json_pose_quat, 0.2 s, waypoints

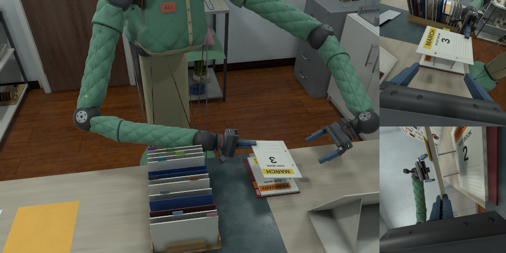R 712 96 105, 35 93 -15, -4 -15 -99, 3. L 857 283 127, -23 -81 -54, -96 27 0, 110. Base. Camera 1575 -504 1012, -74 28 -62, 38 92 -3
{"right": {"position": [0.712, 0.096, 0.105], "rotation": [0.640, -0.747, 0.130, -0.120], "gripper": 0.003}, "left": {"position": [0.857, 0.283, 0.127], "rotation": [0.383, 0.532, -0.698, 0.289], "gripper": 0.110}, "base": [0.000, 0.000, 0.000]}

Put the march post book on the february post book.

{"right": {"position": [0.713, 0.096, 0.097], "rotation": [0.641, -0.747, 0.129, -0.121], "gripper": 0.000}, "left": {"position": [0.856, 0.283, 0.127], "rotation": [0.382, 0.532, -0.698, 0.289]}}
